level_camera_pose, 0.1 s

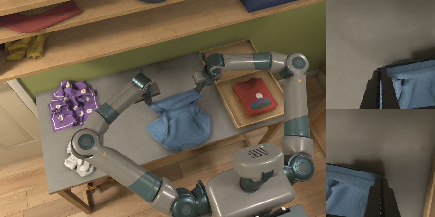R 173 1234 809, -18 97 13, 93 13 34, 3. L -78 1236 728, 7 98 21, 93 -14 33, 5. Base. Camera 2191, -1 87 49, 100 1 0
R543809452482597513593513534003 L480809432507598521593486533005 B500500500

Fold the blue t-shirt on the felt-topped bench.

R547800441481597514593513534000 L484800421507597523593485533006
